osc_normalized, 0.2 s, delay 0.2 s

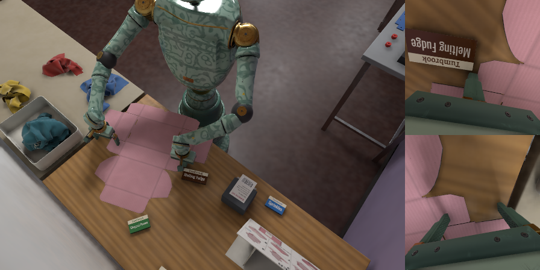R 564 -261 14, 0 1 -100, 14 -99 -1, 109. L 510 159 12, 0 2 -100, 13 -99 -2, 0. Base. Camera 1014 503 1334, -45 -22 -86, -43 90 0

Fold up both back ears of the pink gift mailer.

[0.000, 0.000, 0.000, 0.000, 0.000, 0.000, -1.00, 0.000, 0.000, 0.000, 0.000, 0.000, 0.000, 0.98, 0.001, -0.002, -0.001]
